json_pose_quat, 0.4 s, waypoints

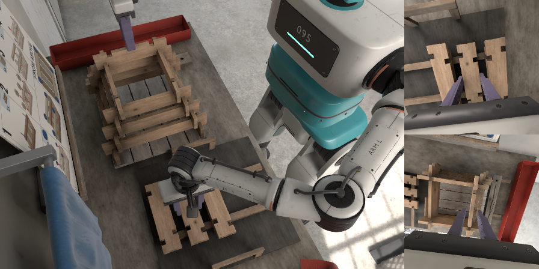R 478 -321 1077, 0 0 -100, -13 -99 0, 34. L 528 115 840, 0 0 -100, 98 -19 0, 49. Base. Camera 658 411 1709, -27 -47 -84, -87 49 1
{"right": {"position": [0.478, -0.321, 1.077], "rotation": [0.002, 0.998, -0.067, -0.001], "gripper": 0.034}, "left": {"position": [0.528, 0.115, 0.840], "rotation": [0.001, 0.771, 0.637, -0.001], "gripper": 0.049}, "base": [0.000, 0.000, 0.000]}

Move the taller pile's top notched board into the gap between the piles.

{"right": {"position": [0.478, -0.321, 1.080], "rotation": [0.003, 0.998, -0.067, -0.001]}, "left": {"position": [0.528, 0.115, 0.835], "rotation": [0.003, 0.770, 0.638, -0.001], "gripper": 0.062}}
